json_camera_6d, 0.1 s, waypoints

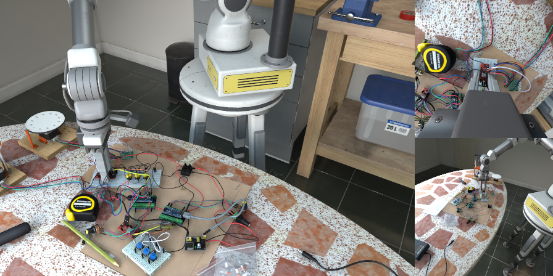R -242 84 862, -1 79 62, 0 -62 79, 19. Camera 625, 1 -79 -62
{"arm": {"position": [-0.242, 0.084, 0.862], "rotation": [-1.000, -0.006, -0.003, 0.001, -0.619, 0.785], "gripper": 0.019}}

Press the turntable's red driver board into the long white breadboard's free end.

{"arm": {"position": [-0.242, 0.094, 0.870], "rotation": [-1.000, -0.006, -0.004, 0.001, -0.617, 0.787], "gripper": 0.000}}
